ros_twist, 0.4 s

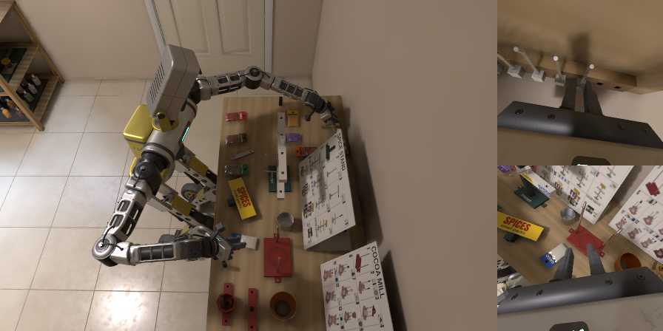R 445 -353 217, 55 52 -66, 83 -44 34, 26. L 692 455 39, 63 24 -74, -35 94 0, 15. Base. Camera 641 -757 1402, -18 51 -84, 96 28 -4

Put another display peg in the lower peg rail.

right_twist: {linear: {x: 0.000, y: 0.000, z: 0.000}, angular: {x: 0.00, y: 0.00, z: 0.00}}
right_gripper: {position: 0.026}
left_twist: {linear: {x: -0.001, y: -0.002, z: 0.059}, angular: {x: 0.00, y: 0.00, z: 0.00}}
left_gripper: {position: 0.000}
cmd_vel: {linear: {x: 0.000, y: 0.000}, angular: {z: 0.000}}
